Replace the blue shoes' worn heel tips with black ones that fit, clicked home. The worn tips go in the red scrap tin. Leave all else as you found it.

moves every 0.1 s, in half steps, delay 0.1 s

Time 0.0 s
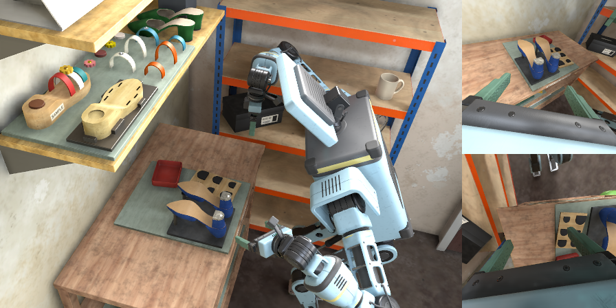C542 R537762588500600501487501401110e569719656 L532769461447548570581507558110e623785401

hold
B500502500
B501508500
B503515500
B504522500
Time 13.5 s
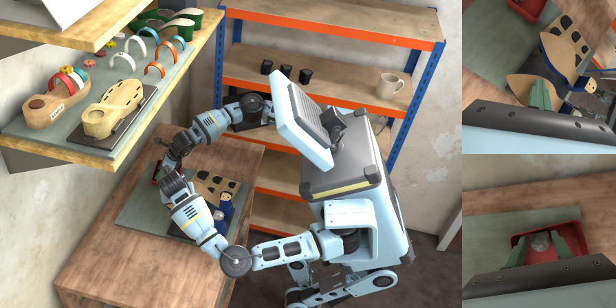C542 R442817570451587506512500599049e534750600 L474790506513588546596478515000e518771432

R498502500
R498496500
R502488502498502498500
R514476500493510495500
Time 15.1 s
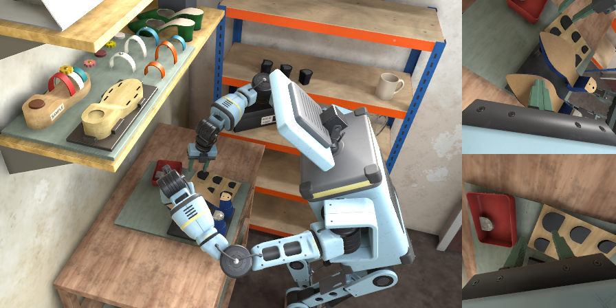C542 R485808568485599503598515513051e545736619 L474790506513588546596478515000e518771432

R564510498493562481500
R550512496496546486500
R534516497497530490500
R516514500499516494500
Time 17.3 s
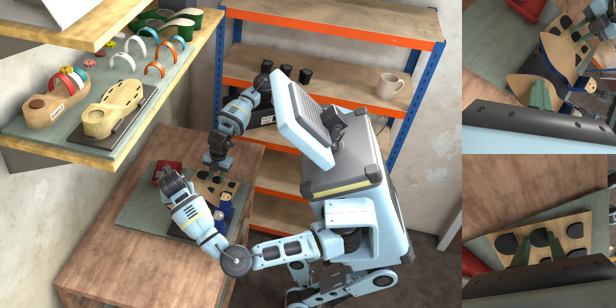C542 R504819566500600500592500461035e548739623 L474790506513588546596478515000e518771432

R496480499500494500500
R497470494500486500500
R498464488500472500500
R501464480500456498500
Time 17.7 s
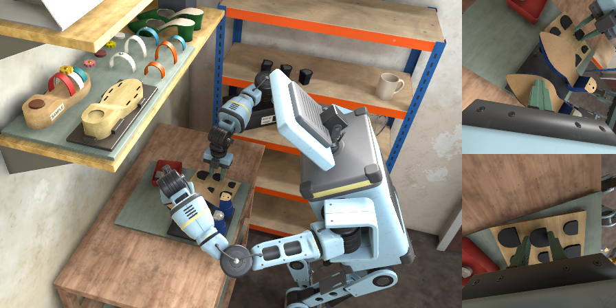C542 R504813565500600500595501468035e548737623 L474790506513588546596478515000e518771432

R502468471500440498500e494484485
R501472469500428500500e494484485
R503476467500424500500e491490483
R503476465500422500500e489492479
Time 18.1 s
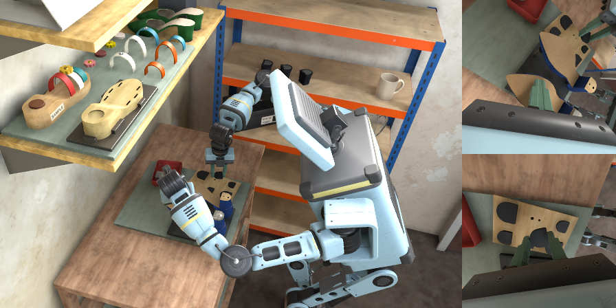C542 R505806559500600500599500516035e547734621 L474790506513588546596478515000e518771432

R503476465500422500500
R503474465500422500500
R505476465500422500500
R503476465500422500500
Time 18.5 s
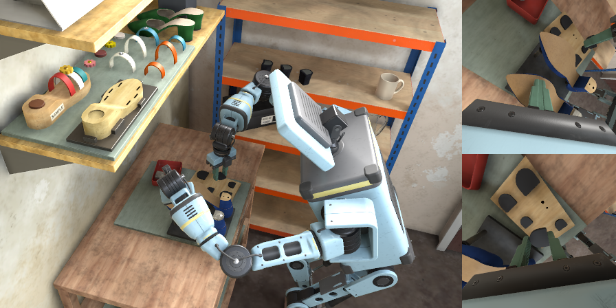C542 R506800552500600500577500563035e545732616 L474790506513588546596478515000e518771432

R503476465500422500500
R503476467500422500500e490490477
R503476467500422500500e490490475
R503474465500422500500e490494477
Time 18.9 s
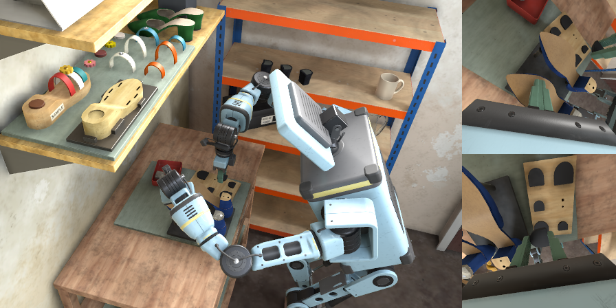C542 R508794544499600500521500598035e543731612 L474790506513588546596478515000e518771432

R505478465500422500500e490494475
R503478465500422500500
R503478467500422500500
R503480465500422500500
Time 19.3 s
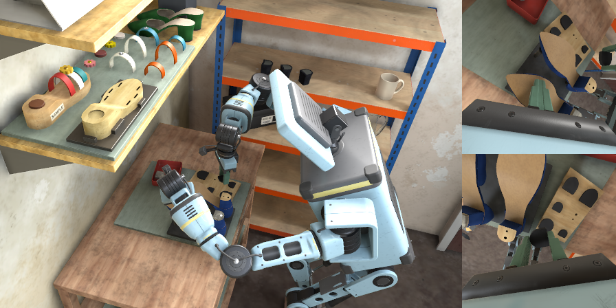C542 R510788536499600500461499592035e540730606 L474790506513588546596478515000e518771432

R503484465500422500500
R503488465500422498500
R503492469500428498500
R503496469500438500500e492500477
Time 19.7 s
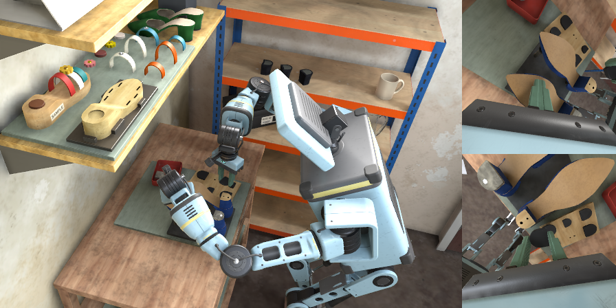C542 R511784528500600500416500555035e538731600 L474790506513588546596478515000e518771432

R500502474500456500500e495496479
R499506480498472500500e496500486
R498510488498486500500e497504492
R497508494500496500500e497506496
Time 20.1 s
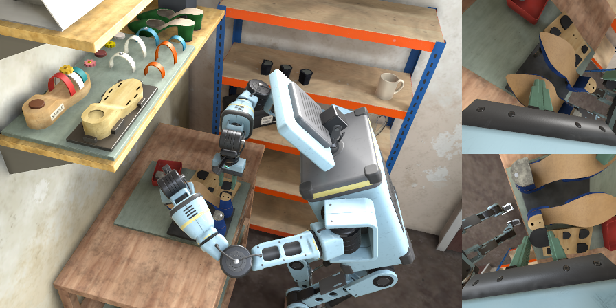C542 R512784523500600500404500527035e536731596 L474790506513588546596478515000e518771432

hold
hold
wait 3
R493508495
R494512489
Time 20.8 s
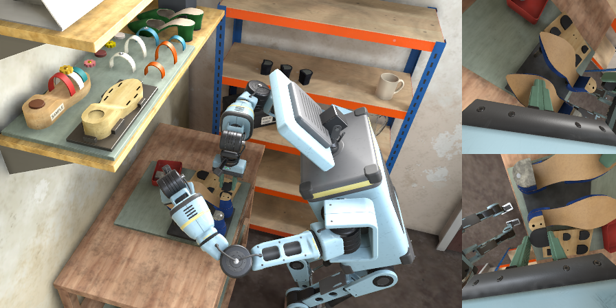C542 R512785523499600500404499527035e536732595 L474790506513588546596478515000e518771432

R493518483
R493522481
R494524487
R495522495
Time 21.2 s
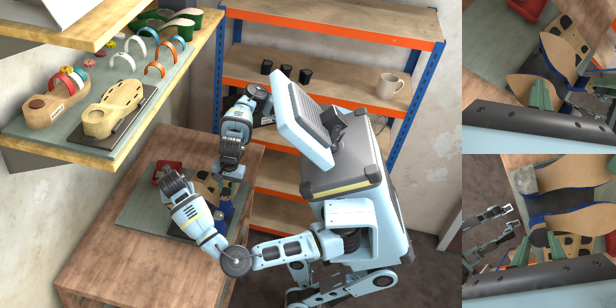C542 R512788519500600500404500527035e535733592 L474790506513588546596478515000e518771432

R496524499
R496526501
R496528499
R496534499
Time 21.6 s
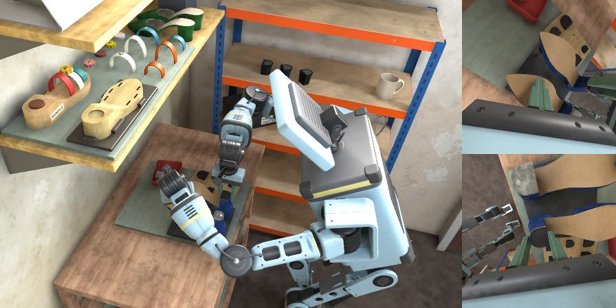C542 R512792519499600500404499527036e534735592 L474790506513588546596478515000e518771432

R496534499
R496532499
R496518499
R496510499
R496502499
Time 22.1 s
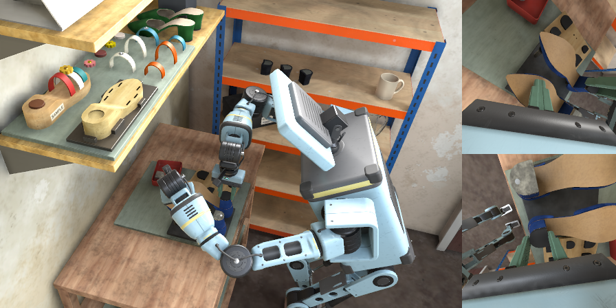C542 R512793519499600500404499527036e534736592 L474790506512588546596478515000e518771432

R496496499
hold
R496496499500500498500
hold
hold
R496502501500500500500
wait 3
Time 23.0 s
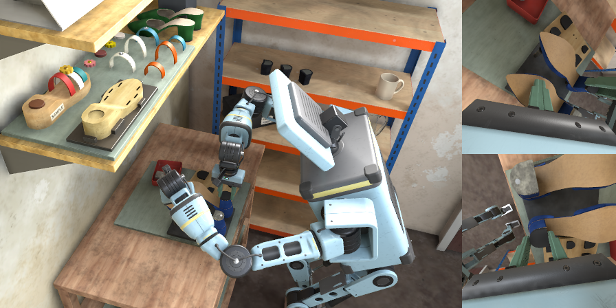C542 R512793519499600500404499526036e534736592 L474790506513588546596478515000e518771432

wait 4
R496502501500500500517
hold
hold
hold
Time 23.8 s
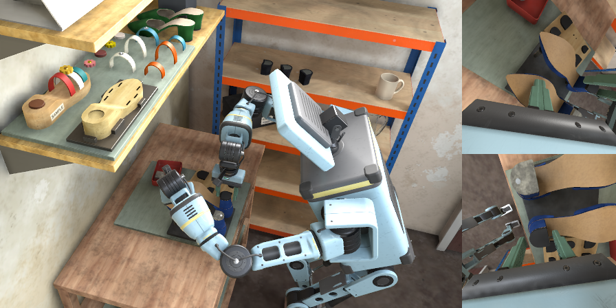C542 R512793519499600500404499526053e534736592 L474790506513588546596478515000e518771432

R494500499
R494492499
R495484497500504498503
R495478493500512502500
R492478489501522506500
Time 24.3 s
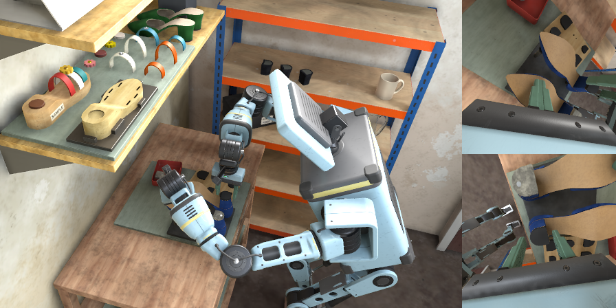C542 R512790518499600500404499529056e534735592 L474790506513588546596478515000e518771432

R489482481502538510500
R488486475502550514500
R487492470500558516500
R485494468497562519500
